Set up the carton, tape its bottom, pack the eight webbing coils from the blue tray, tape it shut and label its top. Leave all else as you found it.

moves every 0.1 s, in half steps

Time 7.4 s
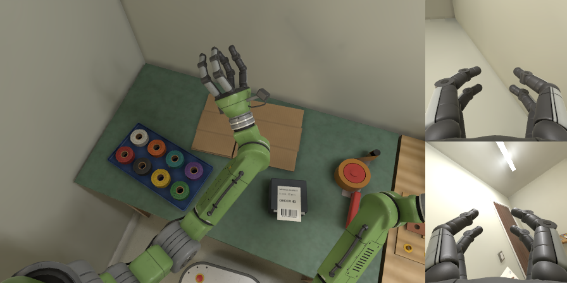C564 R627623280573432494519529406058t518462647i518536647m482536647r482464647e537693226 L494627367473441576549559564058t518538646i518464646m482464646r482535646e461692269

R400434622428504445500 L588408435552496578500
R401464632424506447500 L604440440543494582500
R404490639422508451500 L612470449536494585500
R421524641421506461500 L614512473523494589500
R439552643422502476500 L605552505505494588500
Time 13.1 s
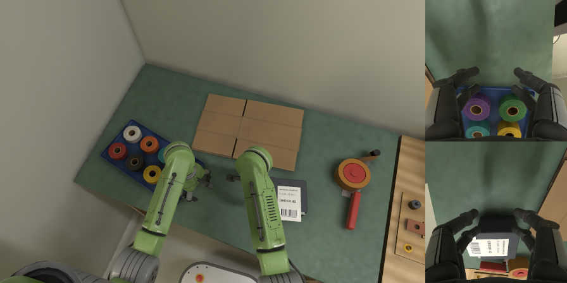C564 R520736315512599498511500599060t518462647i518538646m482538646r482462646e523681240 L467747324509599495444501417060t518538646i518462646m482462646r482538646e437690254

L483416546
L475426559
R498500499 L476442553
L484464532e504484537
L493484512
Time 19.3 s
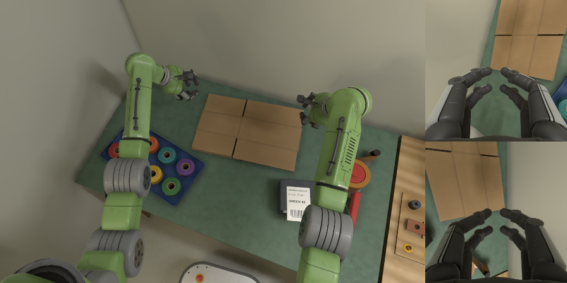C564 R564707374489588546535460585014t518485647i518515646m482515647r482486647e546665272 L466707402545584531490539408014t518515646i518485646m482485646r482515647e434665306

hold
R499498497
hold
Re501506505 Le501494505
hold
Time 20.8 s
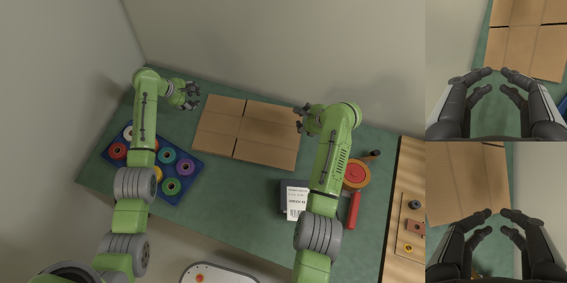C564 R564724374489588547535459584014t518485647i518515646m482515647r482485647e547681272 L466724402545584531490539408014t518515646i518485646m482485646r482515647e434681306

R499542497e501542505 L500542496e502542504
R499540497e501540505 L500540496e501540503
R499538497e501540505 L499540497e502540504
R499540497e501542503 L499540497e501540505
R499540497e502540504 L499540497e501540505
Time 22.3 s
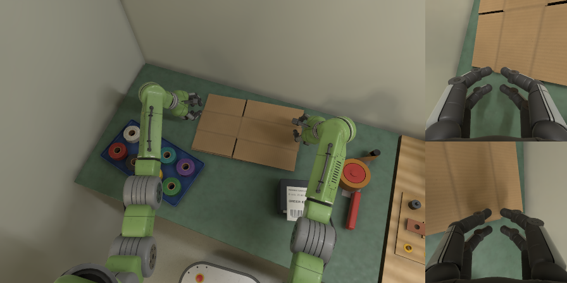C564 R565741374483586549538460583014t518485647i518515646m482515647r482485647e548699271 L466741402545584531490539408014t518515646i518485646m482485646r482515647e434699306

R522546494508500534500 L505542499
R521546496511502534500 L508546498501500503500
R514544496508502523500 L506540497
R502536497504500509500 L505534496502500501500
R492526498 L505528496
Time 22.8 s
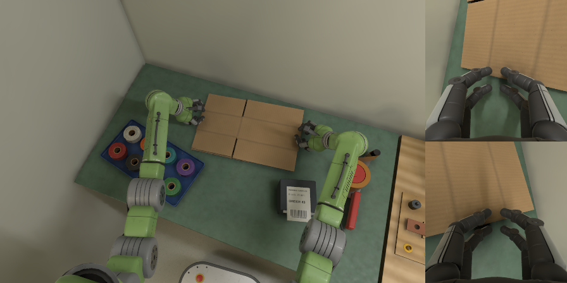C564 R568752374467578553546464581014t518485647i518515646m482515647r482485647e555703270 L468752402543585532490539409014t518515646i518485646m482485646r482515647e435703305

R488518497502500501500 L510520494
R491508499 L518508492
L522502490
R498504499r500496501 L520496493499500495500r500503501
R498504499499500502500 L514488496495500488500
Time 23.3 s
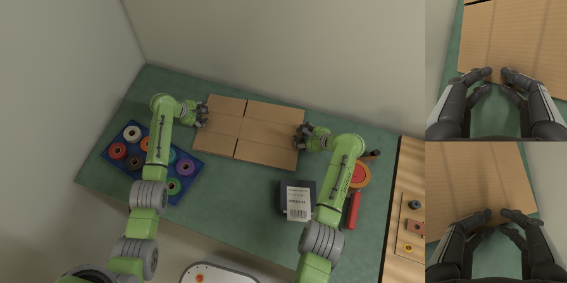C564 R567754374467578554546464581014t518485647i518515646m482515647r482489645e554704270 L471754401544584532490540409014t518515646i518485646m482485646r482513646e437704304

R496502500500500504500r500494502 L508476498495500481500r500504501
R494500499503500506500r500492504 L505466496493500475500
R492500498502500508500r500490504 L505462496492500470500r500506502
R494500499502500508500r500489505 L504462498489500466500r500507503
R494500499504500509500t500499500r500488505 L504462498490500462500r500509503
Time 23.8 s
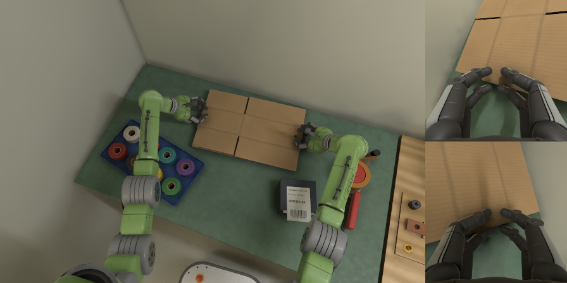C564 R568754374463575555548465580014t518485647i518515646m482515647r482490645e556703270 L471745401563573526499534406014t518515646i518485646m482485646r482510644e432700307

R491500499505500512500r500487505 L504456498492500466500r500510504
R488500500504500514500r500486505 L505448496493500475500r500512504
R482502503504500516500r500485505 L505440496495500485500r500513505
R471502506505500519500r500484505 L504432498r500514505
R462504506505500519500r500483505 L501434498501502498500r500515505
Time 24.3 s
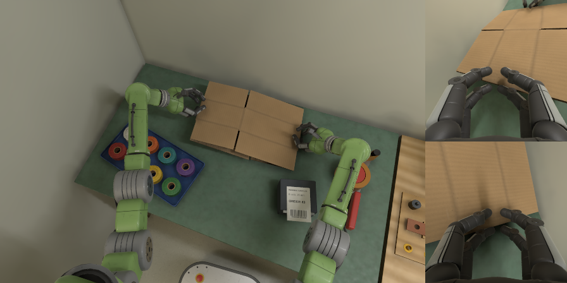C564 R566753374454567558553468579013t519486646i518515646m482515647r482490645e558704270 L470730401573565523504530405014t518515646i518485646m482485646r482510644e428694309

R458504508504500516500r500482505 L498442499502502501500r500516505
R464504507502500513500r500481505 L498460499499500502500r500517506
Rt499497501 L503478499
R486506501t499496502r500483504 Lr500514504
Rr500483504
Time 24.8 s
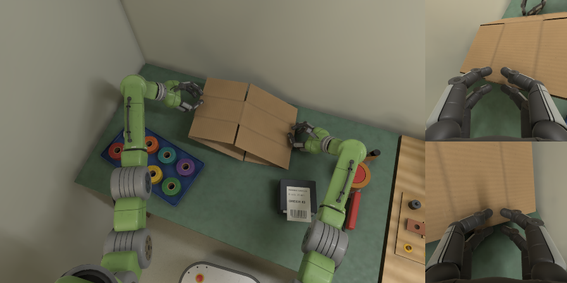C564 R562753376450563559555470578012t519487645i518515646m482515647r482486646e557704270 L469723402571566523503531405014t518515646i518485646m482485646r482516647e428690310

Rt499495502r500483504
R483508502500500504500r500483504 L505496496r500511503
R472508505500500507500t499494503 L504480498499500497500
R458508508500500507500r500483504 L504458498500500496500
R442506513499500509500 L504436498499500495500r500511503
R431506516499500509500t499492503 L512426495
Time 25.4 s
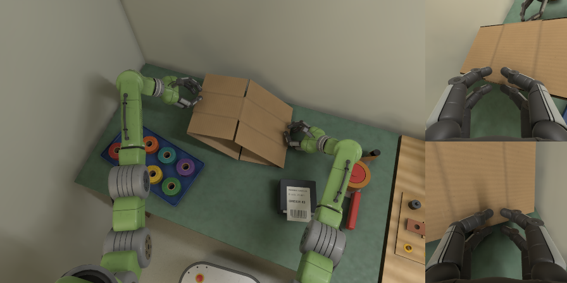C564 R558752377448561560556471578011t518488645i518515646m482515647r482484647e555705271 L469717402572565524503531405014t518515646i518485646m482485646r482515647e427686311

R428504516500500507500t499491504 L525426493500500500500
R440502512t500490504r500487502 L545438486501500503500
R459502507t500488505r500490501 L565456480501502505500
R479502504t500488504r500493501 L578478476500502507500
R493504500t501488504r500497501 L587492474499500509500r500516505
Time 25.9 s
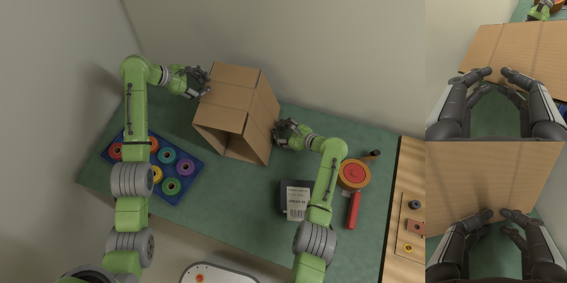C564 R546751380446558561557472577010t517489645i518515646m482515647r482474649e551707271 L479699398570568525502533405014t518515646i518485646m482485646r482509644e434679309

R508502498t501486505r500501500 L590504476499500509500r500519506
R526496492499498502500r500505499 L592514477500500507500r500522507
R546486487500498504500t502486504r500510498 L589522477501500510500r500525509
R566478482501500505500r500510498 L588524479501500510500r500524507e552518486
R575470478502500508500t501504498r500508498 L586520475502500513500r500516504
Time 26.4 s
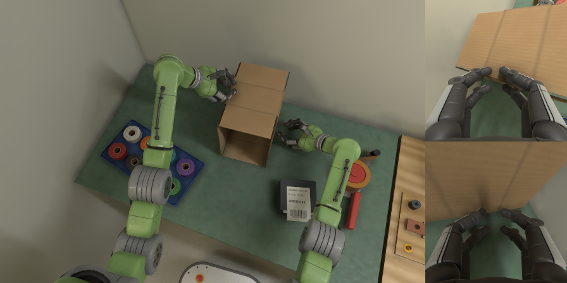C564 R554749378444556560557474578024t519475650i518515646m482515647r482479648e556705271 L499697393564572526499535406011t520512645i518485646m482485646r482520648e446680306

R574472476501500510500t500509497 L585528473502500513500t498504502r500512502
R568474479503500511500t499510497 L581534475503500515500t498506503r500508502
R558478483503500511500 L577538478503500515500t498507503r500504500
R550478485503500511500 L572542479503498515500r500501500
R542476487503500511500 L568546479504498514500t497508503r500497499
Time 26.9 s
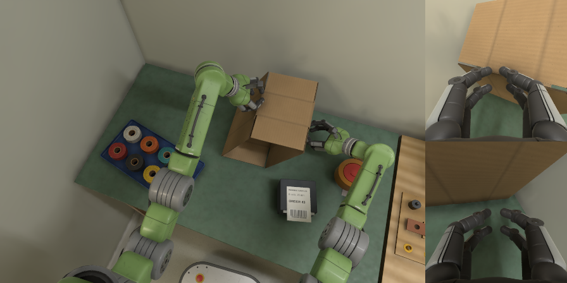C564 R573742372438548562560477577014t518485647i518515646m482515647r482485647e568698271 L523703386555579528495537407012t520512645i518485646m482485646r482528650e459681302

R532480488503500511500 L557546482504500514500r500491498
R522482490504500509500 L546532485503500511500t498506502r500489497
R515488490503500506500 L530516487503500506500t499503501r500490497
Lt499501501
Lt500499500
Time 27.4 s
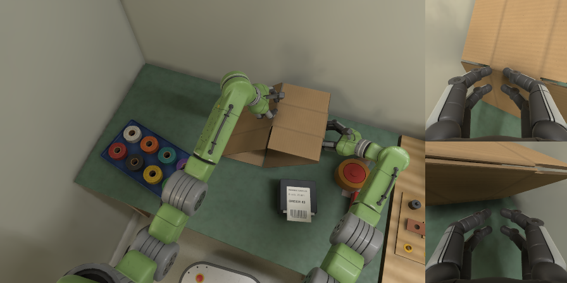C564 R580739370435542563561480577014t518485647i518515646m482515647r482485647e573694271 L534711383548582530492538408018t517519648i518485646m482485646r482517647e466683300

L497498498
R495496497 Lt500498499
Lt501498499
Lt501498499
Lt501498499
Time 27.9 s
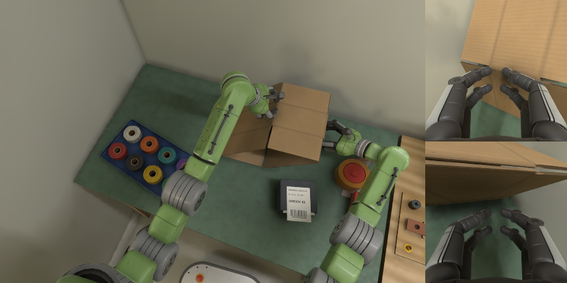C564 R579739370435542563561480577014t518485647i518515646m482515647r482485647e573694271 L534711383548582530492538408016t517517647i518485646m482485646r482515647e466683300

hold
R493498496 L494500499t501498500
R492498498
hold
R495496497 L497498498
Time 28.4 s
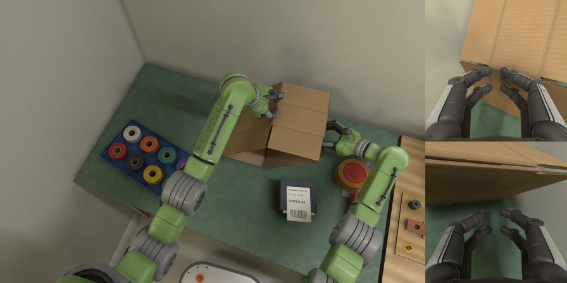C564 R579739370435542563561480577014t518485647i518515646m482515647r482485647e573694271 L533711383548582530492538408013t519514647i518485646m482485646r482515647e466683300

hold
L495496497
R496494491501502503500e497516494 L485488498499502497500t500501500
R497492485501504505500e495526485 L469478501499504495500
R495486476504504509500e494530478 L444464505497504489500e467500513
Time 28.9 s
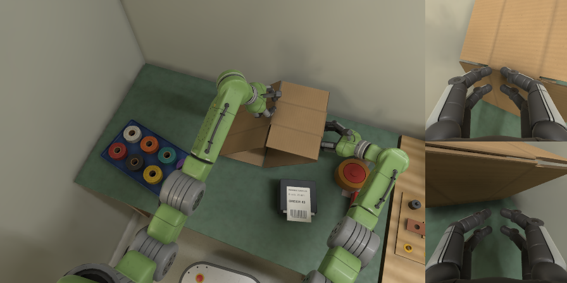C564 R579738369435541564563481576014t518485647i518515646m482515647r482485647e572698269 L531709384550582529491538408014t519515647i518485646m482485646r482515647e464682301

R492478474505504515500 L425454510496504484500
R485476482505504519500 L417456517495504481500
R479474497507502520500 L419466520492504477500
R477476503507500520500 L433480519488502465500
R476480505506500517500 L450488515484500452500
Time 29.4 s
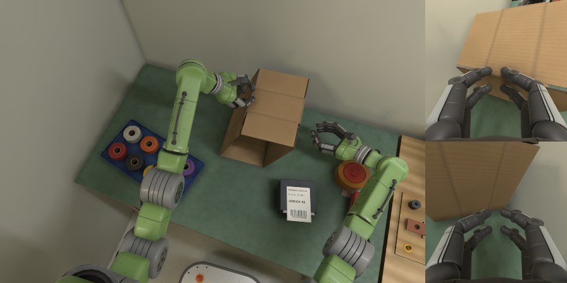C564 R576732367431527568567488573014t518485647i518515646m482515647r482485647e570702265 L512699388567571523496534406014t519515647i518485646m482485646r482515647e450682304

R475482507505500515500 L462498510480500442500
R472482505505500515500 L466502508479500440500
R467480504505500515500 L468510507479500440500
R463480509506500517500 L471520506480500438500
R456480512506500517500 L472534505481500441500
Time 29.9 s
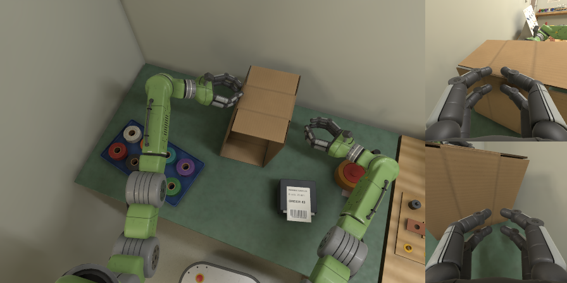C564 R568727369429514569569493572014t518485647i518515646m482515647r482485647e567705265 L505699390594530513509514401014t519515647i518485646m482485646r482515647e438692306

R451484513505500519500 L469544505483500446500
R444484514506500517500 L464564502487500458500
R433488512507500516500 L459586499492500474500
R431492509506500510500 L460614493494500490500
R432496507 L464622491
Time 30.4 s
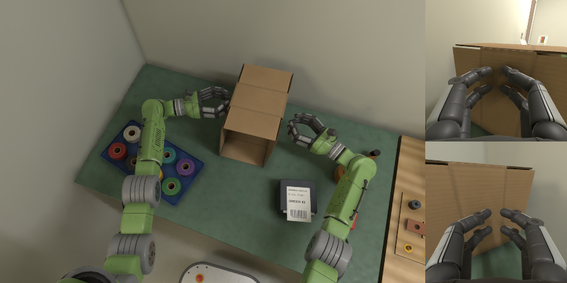C564 R553723373428500569569500572014t518485647i518515646m482515647r482485647e558710264 L495716391599500512512499401014t520515647i518485646m482485646r482514646e432701308

R442492504 L481558496
R455488497499500502500 L496532486501502503500
R474472490494500503500 L504494481495502504500
R482458483485498505500 L503466474484500507500
R483444469471498511500 L495446460468498512500
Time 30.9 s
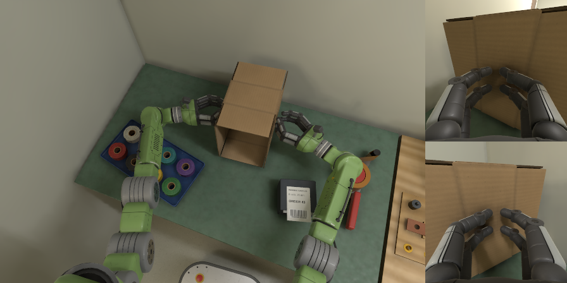C564 R543719372428503569569505572011t518488646i518515646m482515647r482487646e552713260 L492722389599502512512495401011t519512645i518485646m482485646r482514646e431704306

R476440454454498515500t500497501 L484438443453498517500t499504501
R472442445443498518500t501496502r500497502 L480438431443500518500t499506502
R471450442440498521500t501495502r500496502 L477446427439500518500r500502501
R473466443438498520500t501494502r500495502 L478460430438500520500t500508503r500503501
R472478445438496520500 L481474433438500520500t500508503
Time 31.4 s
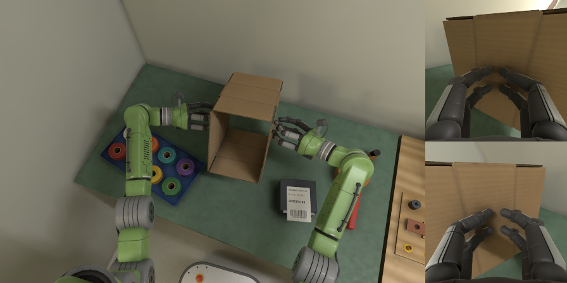C564 R537706359425523562564549559011t519488646i518515646m482515647r482488646e548707253 L486709373597522507518451415010t518511645i518485646m482485646r482513646e429701291

R472494445438496520500t500494502r500494502 L481488433438500520500t500509503r500504501
R470506444438496520500t500493502 L480500431438500520500
R469520441438496520500t500493503r500493503e498484499 L478512430438500520500t500510504r500504502e499484481
R468530440438496520500t500492503r500492503e497498501 L478524430438500520500t500510504r500504502e499498486
R468540440437498517500e497506501 L480532431436502519500t500510504e500502488
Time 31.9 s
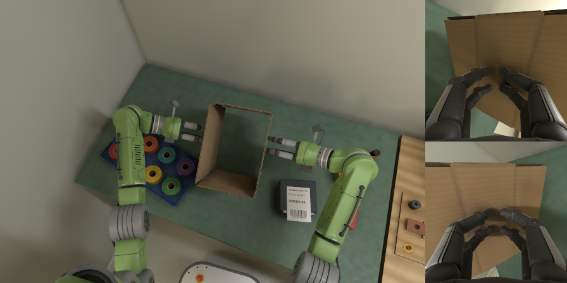C564 R531710343418538543551583523012t519487646i518515646m482515647r482487646e546703250 L479711356592538492530417452012t518513646i518485646m482485646r482514646e427697284

R468542443440498516500t500492503r500492502e496506500 L482536432439502518500t500510504e501504491
R474536453450498515500r500491502e496506500 L486528444450502515500t500511504r500504501e501504494
R479524465464498511500e498506503 L493520459464502511500e502498497
R486512480481498505500t500491503r500491503 L501510478480502507500t500512504r500504501
hold
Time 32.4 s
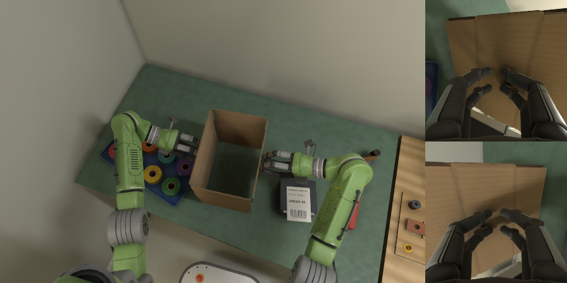C564 R526717332414542527541591490013t518486646i518515646m482515647r482486646e545705248 L474718344588542477540409486012t518513646i518485646m482485646r482515647e427697282

R492502498497498501500 L508498493t500512504
L508498493t500513504
Rr500492503
Rt500491503
R491504499 L510502494t501514504
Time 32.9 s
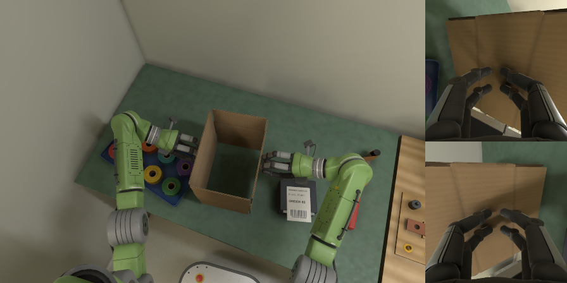C564 R526717332413542526541591490013t518486646i518515646m482515647r482485647e545704248 L473718344588542476540409487013t518513646i518485646m482485646r482515647e427697282

R491510499 L510508494
R491518499r500491503 L508516493499502502500
R492526498 L508524493497502501500t500515504
R495528497497498501500 L507528492
R498526496t500491503 L503526495
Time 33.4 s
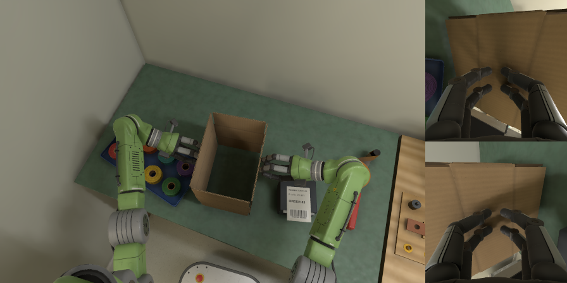C564 R526722331413542525541591489014t518485647i518515646m482515647r482485647e545706248 L473723344587542476540409488014t519515646i518485646m482485646r482516647e427699282

R507518495t500491503r500491502 L492516498499500502500
R518510492 L483508502r500499500
R521504491500500500500t500495501r500496501 L480502502t499507501r500498499
R518502492t500504499r500504499 L483500502t499495499r500497499
Rt500507498r500507498 L490498501t500489497
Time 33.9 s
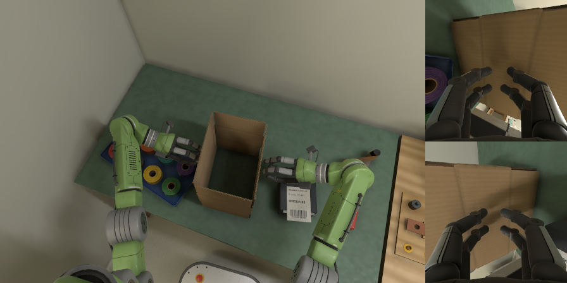C564 R530725330413542525540591489020t518479649i518515646m482515647r482479649e547706248 L469725345587542476541409488024t518525649i518485646m482485646r482516647e425698283

R504498498t500507498r500507498 Lt500489497
hold
Rt500502499 Lt500497499
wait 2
R501498498
R503500499 L502500497
R503500499
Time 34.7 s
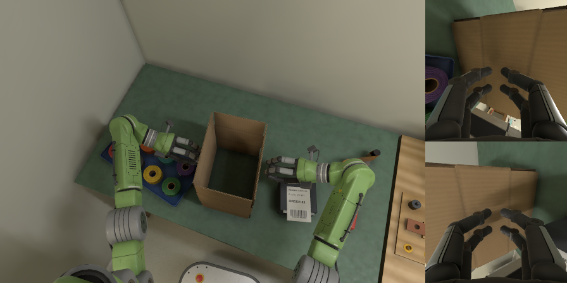C564 R530725330413542525541591489014t518485647i518515646m482515647r482484647e547706248 L469725345587542476541409488015t518515646i518485646m482485646r482515647e425698283

hold
hold
hold
R499492497 L501492498
R499482497e502486501 L501480498e500484504
R501468498e501472503 L499468497e500472504
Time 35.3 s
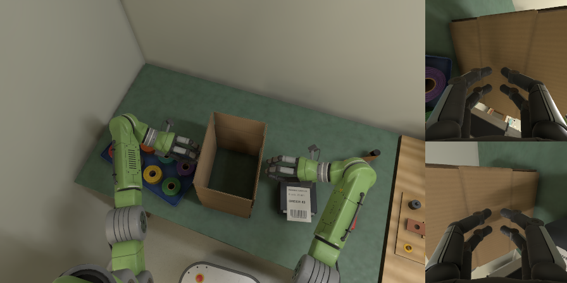C564 R531723330413542525541591489014t518485647i518515646m482515647r482484647e547705248 L469723345587542475541409488015t518515646i518485646m482485646r482515647e425697283

R501456498e501462503 L499456497e500462504
R500452496e501460503 L499452497e500458504
R499456497e502460501 L499454497e500458504
R499460497e501460503 L499460497e500462504
R499460497e501460503 L499460497e500462504
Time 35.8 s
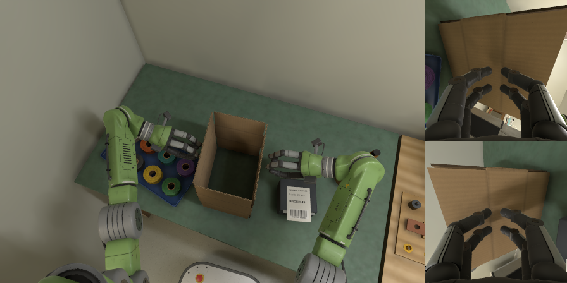C564 R531712330413542525541591489014t518485647i518515646m482515647r482484647e547694248 L469713345587543476541409488015t518515646i518485646m482485646r482515647e425686283

R499460497e502460501 L501460498e500462504
R499458497e501460503 L499458497e500460504
R499460497e501460503 L500460496e500462504
R499460497e501460503 L499460497e500460504
R499458497e501460503 L499460497e500460504
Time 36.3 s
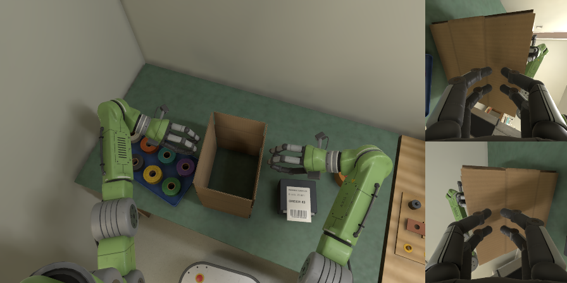C564 R531701330413542525541591489014t518485647i518515646m482515647r482484647e547684248 L469701345587542475541409488015t518515646i518485646m482485646r482515647e425676283

R501458498e501460503 L499458497e500460504
R501460498e501460503 L499460497e500462504
R499464497e501462503 L501462498e500464504
R499464497e501464503 L501462498e500464504
R499464497e501466503 L500464496e500464504
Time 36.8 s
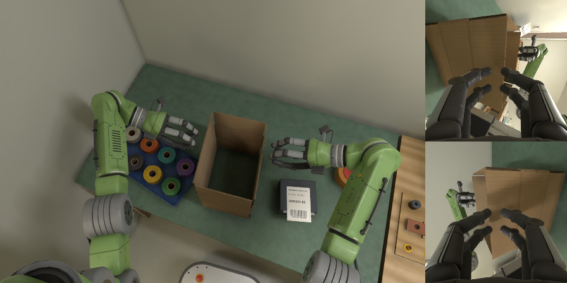C564 R531691330413542525541591489014t518485647i518515646m482515647r482484647e547674248 L469691345587542475541409488015t518515646i518485646m482485646r482515647e425666283

R501464498e501464503 L500464496e500466504
R499470497e500466500 L499472497e501470503
R499482497e500478500 L499484497e500480504
L499494497e500492504
Le500500504
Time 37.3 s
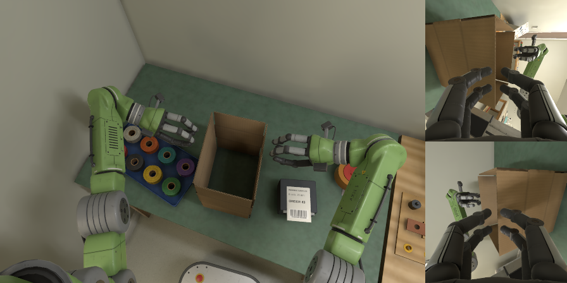C564 R531686330413542525541591489014t518485647i518515646m482515647r482484647e547667248 L469687345587542475541409488015t518515646i518485646m482485646r482515647e425659283

hold
Re500498500 Le501498503
hold
hold
hold
B500496502
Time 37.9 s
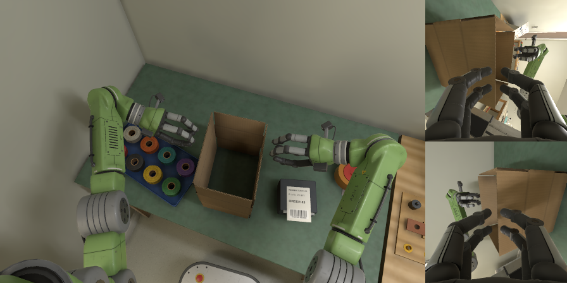C564 R531686330413542525541591489014t518485647i518515646m482515647r482484647e547667248 L469687345587542476541409488015t518515646i518485646m482485646r482515647e425659283

B499487507
B499480512
B499482511
hold
hold
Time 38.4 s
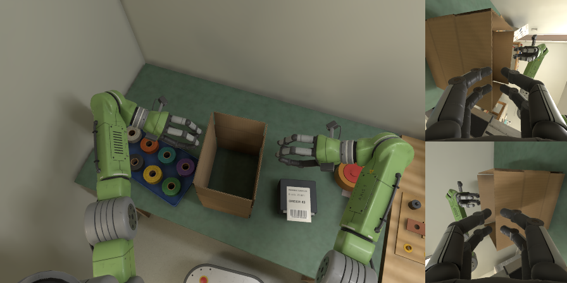C564 R535686329412542523540591490014t518485647i518515646m482515647r482484647e552667248 L473686342588543478542410489015t518515646i518485646m482485646r482515647e430659280

hold
hold
hold
hold
hold
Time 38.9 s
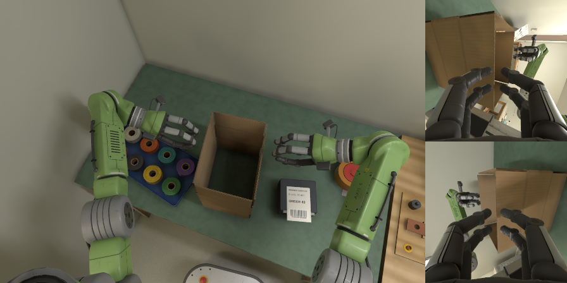C564 R532686330412543522541590490014t518485647i518515646m482515647r482484647e552667248 L470687343588542478541409490015t518515646i518485646m482485646r482515647e429659280

hold
hold
hold
R494500510505492491500t500498500i500502500m500502500r500499500 L497496501510504503500t500502500i500498500m500498500r500502500
R493502521512484484500t500493500i500507500m500507500r500493500 L500492504521508507500t500508500i500492500m500492500r500508500
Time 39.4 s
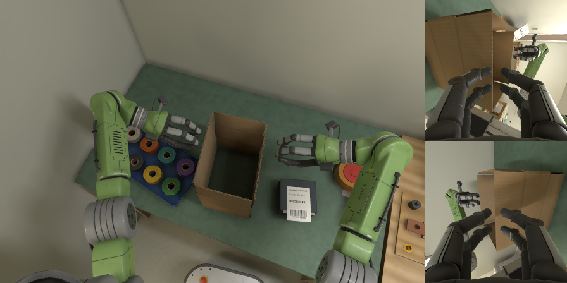C564 R534686330413544521543590492015t518484647i518515646m482515647r482484647e552666249 L472686342587544478542410487015t518516646i518485646m482485646r482515647e430659280

R492502537519472474500t500488500i500513500m500513500r500488500 L507486508537514512500t500513500i500487500m500487500r500513500
R493502549526464467500t500484500i500517500m500517500r500483500 L513480510550518517500t500516500i500483500m500483500r500517500
R490498557529460461500t500482500i500518500m500518500r500482500 L520474514555518520500t500517500i500481500m500481500r500518500
R489496559530460460500t500486500i500515500m500515500r500485500 L525470517554518522500t500518500i500481500m500481500r500519500
R487488559530458460500 L529464517553520524500t500518500i500481500m500481500r500519500
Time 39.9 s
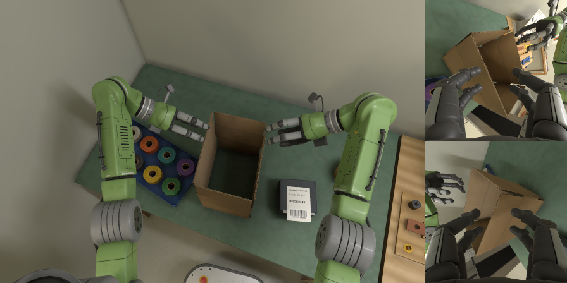C564 R532688343424565507564572527057t518463647i518536647m482536647r482464647e553658267 L476682347576564489549432446060t518538647i518463647m482463647r482537647e433661279

R483484562528458459500 L532460516551520524500t500518500i500481500m500481500r500519500
R480480562528458459500 L536458514550520526500t500518500i500481500m500481500r500519500
R480478562530458460500t500499500 L539460509550522526500t500516500i500481500m500481500r500519500
R479478561529456461500 L538466494547524527500t500519500i500482500m500481500r500519500
R475482559529456461500 L534474480544524528500t500512500r500513499
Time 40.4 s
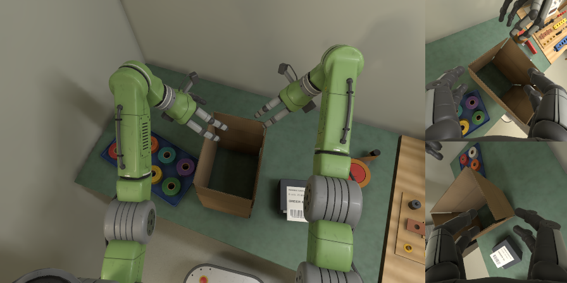C564 R528684360450587500563537568065t518459647i518541647m482541647r482460647e546645285 L484673350558581509546476414117t518566647i518433647m482433647r482567647e441662279

R471486555529456461500 L523486460544524528500
R468492548529456461500 L512496440541526528500t500501500
R464498542531456462500 L498512418541528528500
R462506538530456464500 L488524401539530529500
R460514533528458468500 L477534388535530527500
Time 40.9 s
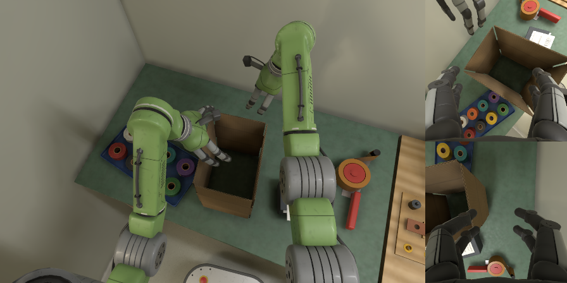C564 R520683374479597508535500593066t518459647i518541647m482541647r482460647e533640293 L486674335541586530524522405126t518573647i518427647m482426647r482573646e444673262

R463518527527460469500e472512500 L472542387530528524500e470554379
R469528517522468474500e476512493 L473550406523522520500e467546389
R476534509515476481500 L482554432516516516500
R484540496509488489500 L494554471507510511500
R488538484502496497500 L504546505501504510500
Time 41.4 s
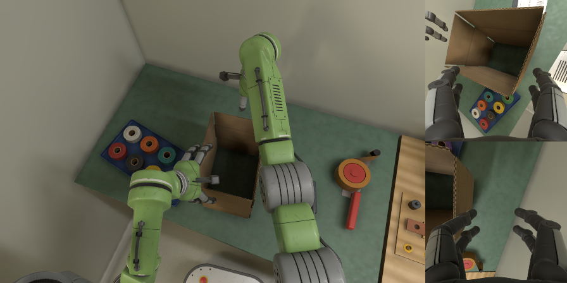C564 R513690379495598520508480598066t518459647i518541647m482541647r482460647e524645291 L480686315533584542502544410126t518573647i518427647m482427647r482573646e437686237

R490526469495500501500 L515524530500502516500
R491510456487500502500 L523504541500500523500
R490504448486500501500 L527496545499500530500
R490510446486500501500 L524500546495500529500
R488518449488500500500 L521512547490502526500t500497501
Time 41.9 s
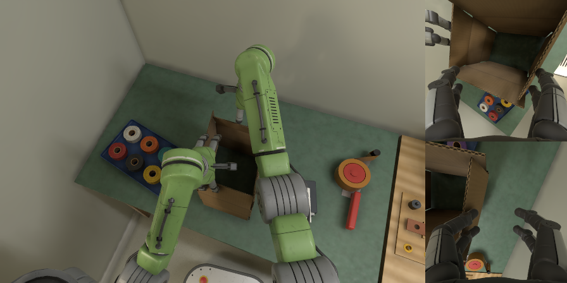C564 R510695368494599511508489599062t518463647i518541647m482541647r482460647e523651287 L485689325515591539492541409126t518578645i518427647m482427647r482573646e445682250

R489526455493500500500t500495500 L518526545485500522500t500493502
R491534463495500501500t500492501 L514538536480500514500t500491503
R494542471t500491501 L509548528476500509500t500489504
R496544479t500489501 L504554521471500506500t500489504
R499540486t500489501 L502558517467500504500
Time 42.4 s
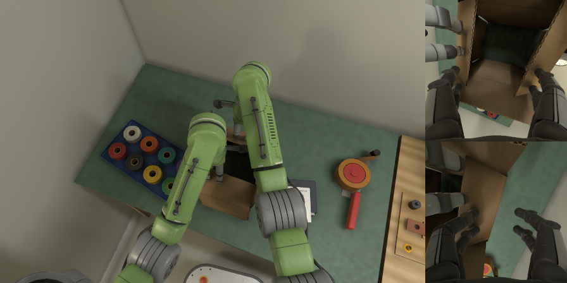C564 R508702360493599507508493599062t519462646i518541647m482541647r482460647e522659281 L488699334503598519487519403126t518574646i518427647m482427647r482573646e452674263

R506514494500502500500t500490501 L500552512470500504500t500493503
R514484496502504501500t500492500 L500544507475500504500
R527438497503510506500 L502534501
R542402492505514512500t500502500e529500514 L500528496497498501500t500497501m500502500e497484494
R561396478509516521500t500506500 L500528493
